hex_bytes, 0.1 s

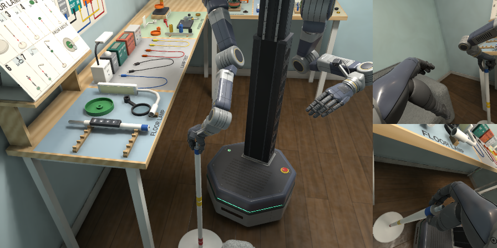R 3 848 961, 0 100 0, -63 0 78, 22, tips 15 27 125, 24 63 126, 6 65 125, -10 43 56, -22 42 51. L 433 659 934, -63 77 -7, 54 50 68, 96, tips 15 12 123, 21 -106 124, 4 -106 125, -13 -107 122, -28 -104 102. Base. Camera 1604, -3 60 80, 100 5 0

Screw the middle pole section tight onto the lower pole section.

7FD8017FB7FA7F85A4B2D8037F48018008008008008008008008008008008008007FF8047FC800800800000800800800800800800800800800800800800800800800800800800
